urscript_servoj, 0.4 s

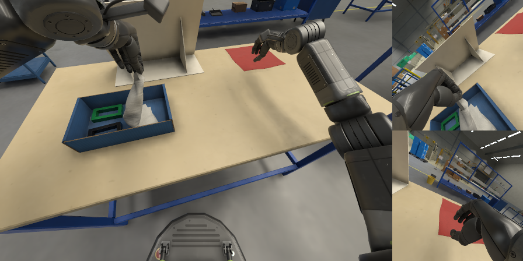R joints 91 32 -49 61 48 -50 22, 823 -264 86, 42 14 -90, 91 0 42, 24, tips 14 27 124, 21 66 125, 4 66 126, -13 67 122, -27 69 109. L joints 119 41 -71 116 61 -101 74, 553 151 178, 21 2 -98, -97 -14 -22, 0, tips 14 -44 124, 17 -52 126, 2 -48 125, -12 -47 121, -27 -49 110. Torso joints 117. Base. Head 0 39. Camera 216 0 371, 57 0 -82, 0 -100 0
servoj([1.5948, 0.5528, -0.8536, 1.0561, 0.8398, -0.8707, 0.3854]) # right
rq_move(191) # right
set_thumb([0.014, 0.027, 0.124]) # right
set_index([0.021, 0.066, 0.125]) # right
set_middle([0.004, 0.066, 0.126]) # right
set_ring([-0.013, 0.067, 0.122]) # right
set_little([-0.027, 0.069, 0.109]) # right
servoj([2.0716, 0.7140, -1.2421, 2.0253, 1.0620, -1.7641, 1.2962]) # left
rq_move(255) # left
set_thumb([0.014, -0.044, 0.124]) # left
set_index([0.017, -0.052, 0.126]) # left
set_middle([0.002, -0.048, 0.125]) # left
set_ring([-0.012, -0.047, 0.121]) # left
set_little([-0.027, -0.049, 0.110]) # left
set_torso([0.117])
set_base([0.000, 0.000, 0.0000])
set_head([0.0001, 0.6816])

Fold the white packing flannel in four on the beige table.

servoj([1.5833, 0.6238, -0.7996, 1.1630, 0.9938, -0.9729, 0.3426]) # right
rq_move(179) # right
set_thumb([0.015, 0.025, 0.124]) # right
set_index([0.021, 0.069, 0.125]) # right
set_middle([0.004, 0.069, 0.125]) # right
set_ring([-0.013, 0.069, 0.122]) # right
set_little([-0.028, 0.071, 0.109]) # right
servoj([2.1593, 0.6801, -1.1881, 1.9754, 1.0770, -1.7878, 1.2353]) # left
set_thumb([0.019, -0.071, 0.111]) # left
set_index([0.020, -0.035, 0.119]) # left
set_middle([0.005, -0.041, 0.122]) # left
set_base([0.000, 0.000, 0.0001])
